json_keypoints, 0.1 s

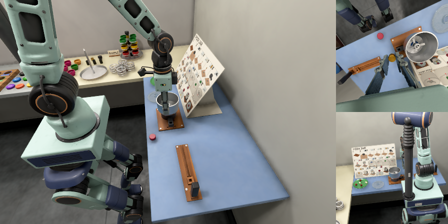R 356 87 965, 0 -1 -100, 12 99 -1, 24. Base. Camera 320 -415 1435, 6 71 -70, 99 -14 -5
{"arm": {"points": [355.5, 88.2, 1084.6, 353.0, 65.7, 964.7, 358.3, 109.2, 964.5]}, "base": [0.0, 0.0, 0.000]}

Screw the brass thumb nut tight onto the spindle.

{"arm": {"points": [361.8, 123.2, 1091.6, 362.4, 106.7, 971.6, 361.4, 139.2, 971.6]}, "base": [-0.1, 0.0, 0.000]}
